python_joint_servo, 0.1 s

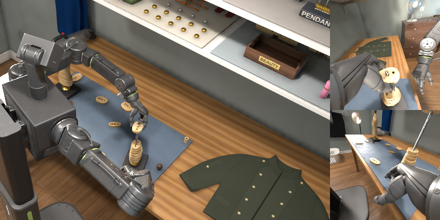R joints 64 83 -112 119 129 -28 -48, 275 -227 108, -40 34 -85, 65 76 1, 39, tips 12 4 105, 13 75 106, 6 36 62, -8 34 55, -18 33 50. L joints 85 19 -93 98 93 -39 34, 429 -142 289, -41 -32 -85, -61 79 -1, 27, tips 13 -12 105, 12 -66 106, 5 -38 53, -9 -36 47, -18 -35 42. Torso joints 801. Base. Camera -374 -1066 1596, 52 50 -70, 76 -64 11
right.servo_j([1.121, 1.455, -1.953, 2.080, 2.244, -0.496, -0.846])
right.gripper.move(0.039)
right.move_thumb(0.012, 0.004, 0.105)
right.move_index(0.013, 0.075, 0.106)
right.move_middle(0.006, 0.036, 0.062)
right.move_ring(-0.008, 0.034, 0.055)
right.move_little(-0.018, 0.033, 0.050)
left.servo_j([1.491, 0.324, -1.624, 1.716, 1.624, -0.683, 0.598])
left.gripper.move(0.027)
left.move_thumb(0.013, -0.012, 0.105)
left.move_index(0.012, -0.066, 0.106)
left.move_middle(0.005, -0.038, 0.053)
left.move_ring(-0.009, -0.036, 0.047)
left.move_little(-0.018, -0.035, 0.042)
torso.move(0.801)
base.move(0.000, 0.000, 0.000)

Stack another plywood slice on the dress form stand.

right.servo_j([1.120, 1.453, -1.954, 2.078, 2.246, -0.496, -0.849])
right.move_thumb(0.013, 0.004, 0.105)
right.move_middle(0.006, 0.037, 0.061)
right.move_ring(-0.008, 0.034, 0.054)
left.servo_j([1.459, 0.322, -1.649, 1.707, 1.593, -0.653, 0.594])
left.gripper.move(0.012)
left.move_thumb(0.013, -0.023, 0.104)
left.move_index(0.013, -0.056, 0.105)
left.move_ring(-0.009, -0.036, 0.046)
